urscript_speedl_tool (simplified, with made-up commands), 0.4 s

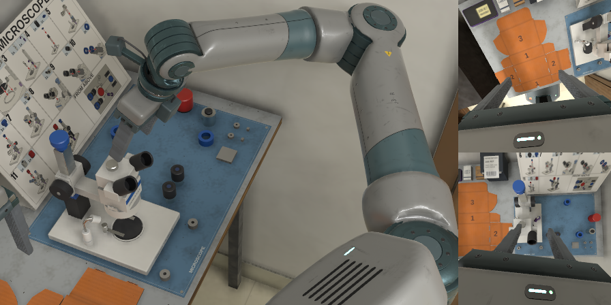R -170 914 795, -35 93 13, 53 8 84, 71. L -343 876 494, 0 100 0, 55 0 84, 128. Base. Camera 1969, 0 77 64, 100 0 0

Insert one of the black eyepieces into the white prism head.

right: speedl(in_tool([0.007, 0.136, 0.015, -0.02, -0.47, 0.53]), a=5)
right: rq_move(170)
left: speedl(in_tool([0.000, 0.000, 0.000, 0.00, 0.00, 0.00]), a=5)
left: rq_move(0)
set_base([0.000, 0.000, 0.000])
